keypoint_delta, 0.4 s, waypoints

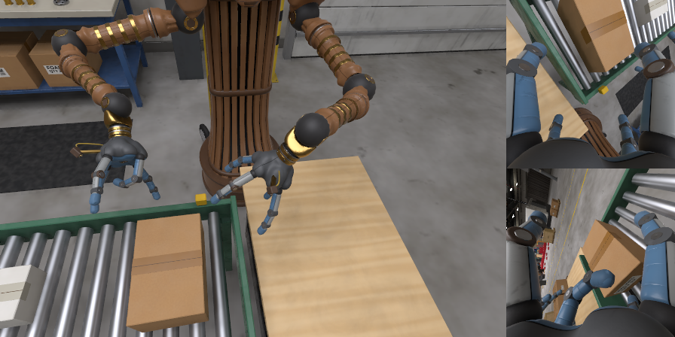R -314 653 374, 22 43 -88, 29 83 48, 195, tips 0 -110 179, 110 0 179, 0 140 161, 26 0 114. L 12 671 405, -55 81 -20, -70 -58 -43, 195, tips 0 110 179, 110 0 179, 0 -110 179, -110 0 179. Camera 958, 4 79 61, 100 -5 0

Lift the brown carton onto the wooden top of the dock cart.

R459524444598414551509472451t500500500i500500500m500499501r500500500 L450525447508445470441498487
